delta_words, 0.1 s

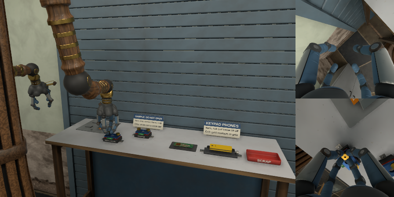R -245 519 1321, 0 100 -1, 98 0 -21, 18, tips 0 -18 178, 19 -1 178, 0 19 178, -18 0 179. L -742 402 1560, -5 89 45, 95 19 -26, 80, tips 0 50 179, 50 0 179, 0 -49 179, -50 0 178. Base. Camera 571, 0 23 97, 100 0 0

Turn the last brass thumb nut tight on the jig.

R up 1 cw 23 close 15t500514492i480499489m500481489r521500487 L right 0 open 1t500500500i500500500m500500500r501500500 B500500500
